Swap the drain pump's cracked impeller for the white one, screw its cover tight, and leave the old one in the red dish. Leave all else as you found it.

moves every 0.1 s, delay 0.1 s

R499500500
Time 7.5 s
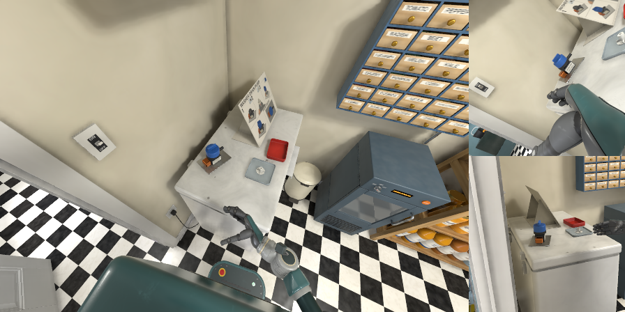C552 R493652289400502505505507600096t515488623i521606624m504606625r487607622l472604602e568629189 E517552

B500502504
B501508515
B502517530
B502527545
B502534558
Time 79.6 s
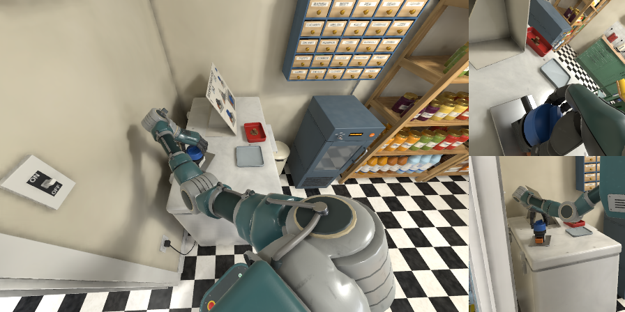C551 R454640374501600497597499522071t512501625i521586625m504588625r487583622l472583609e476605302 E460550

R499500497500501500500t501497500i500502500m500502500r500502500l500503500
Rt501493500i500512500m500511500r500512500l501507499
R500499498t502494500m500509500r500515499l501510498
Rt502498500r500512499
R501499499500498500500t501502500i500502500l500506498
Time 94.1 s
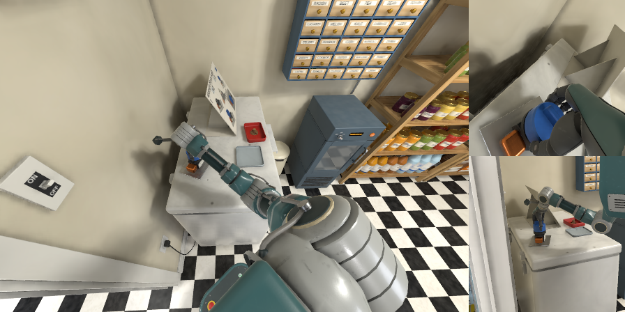C551 R452641372499600499498501600066t516506625i521586625m504589625r487583622l472583609e521625307 E460550

R500498499500563499500
R500497499500561499500
R501496500500558499500t501521498i499487499m500492499r500496499e437468496
R501496499500551499500t500510500i500494500m500496500r500498500e436464490
R500496498499543499500t500501500i500501500m500501500r500501500e443461491
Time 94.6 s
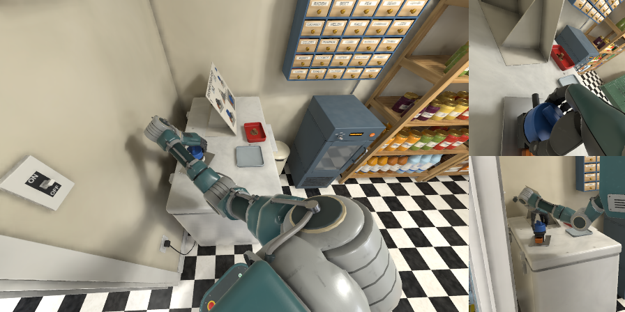C551 R453641374499600500586501552066t517505624i521586625m504588625r487582622l472583609e492617303 E460550

R499497497499528499500t500499500i500502500m500502500r500502500l500501500e462468497
Rt500499500i500502500m500502500r500502500l500502500
Rt500498500i500502500m500502500r500502500l500503500
R499498497500500499500t500496500i500503500m500504500r500504500l500505500
Rt499492500i500510500m500508500r500513500l500512497
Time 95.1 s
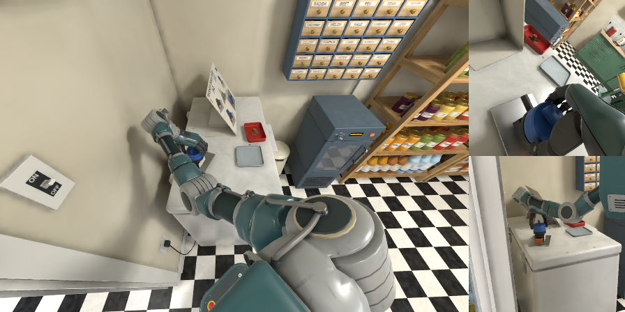C551 R454641374499600500598501521072t517503624i521589625m504591625r487585622l472585609e477607301 E460550

Ri500508500m500506500r500513500l500511496
Rt499496500l500508497
R500499498500499500500
R499499498500488500500l500501500e509510500
R499499498500474500500l500501500e525524500
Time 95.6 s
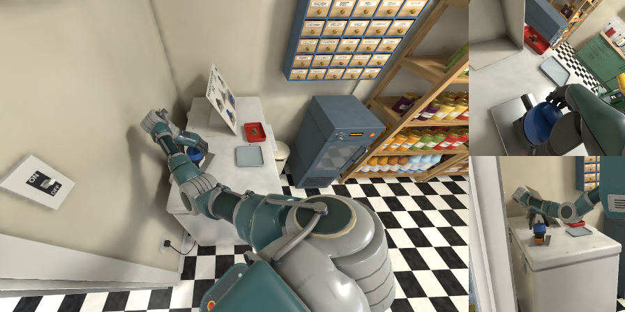C551 R453641374500600500596500526087t515496624i521598625m504598625r487599622l472598606e478608301 E460550

R500499498500457500500e547535506
R499500496500445500500e559536508
R498501494499438500500e560533504
R497501494499437500500e557526502
R498500495500437500500e563515512
